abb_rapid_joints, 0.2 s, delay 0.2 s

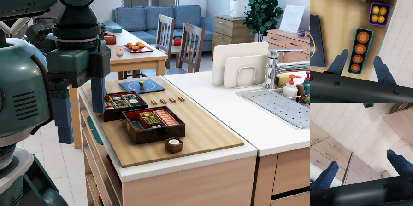R joints -21 135 46 98 -47 97 -143, 391 -274 359, 0 0 -100, 0 100 0, 110. L joints 91 138 -85 82 -92 96 -113, -16 710 124, 0 0 -100, -84 -54 0, 58. Torso joints 382. Base. Camera 633 -742 590, -23 90 -37, 97 25 0
T_ROB_R: MoveAbsJ [-21.2,134.8,45.5,97.6,-46.6,97.4,-143.3], vmax, fine, tool0;
T_ROB_R: g_MoveTo 110.0;
T_ROB_L: MoveAbsJ [91.2,138.0,-85.2,82.2,-91.8,95.5,-113.2], vmax, fine, tool0;
T_ROB_L: g_MoveTo 58.5;
Set_torso [381.5];
Set_base [0.0,0.0,0.0];

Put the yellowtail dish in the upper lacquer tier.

T_ROB_L: MoveAbsJ [95.7,135.4,-93.0,73.5,-94.3,90.0,-119.5], vmax, fine, tool0;
Set_base [0.0,0.1,0.0];
